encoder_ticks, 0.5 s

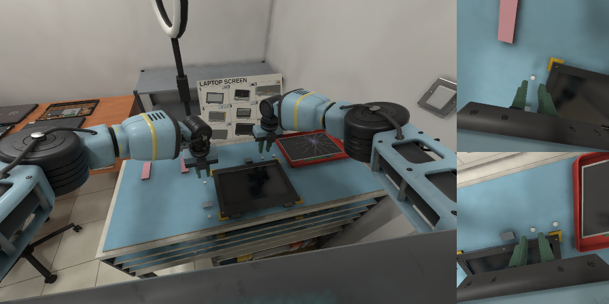R joints 96 19 -112 46 104 -71 20, 611 -240 70, 1 0 -100, 8 -100 1, 22. L joints 94 7 -105 68 -89 73 -114, 513 25 70, 1 1 -100, 8 -100 0, 22. Torso joints 511. Base. Head -8 45. Camera 102 -11 588, 70 -10 -71, -14 -99 0
3136,2269,773,2574,3228,1243,2280,22,3120,2133,848,2819,1036,2883,745,22,511,0,0,2048,1956,2559

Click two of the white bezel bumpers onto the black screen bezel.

3090,2250,781,2526,3217,1267,2259,22,3079,2116,835,2776,1021,2856,728,22,511,0,0,2048,1955,2560
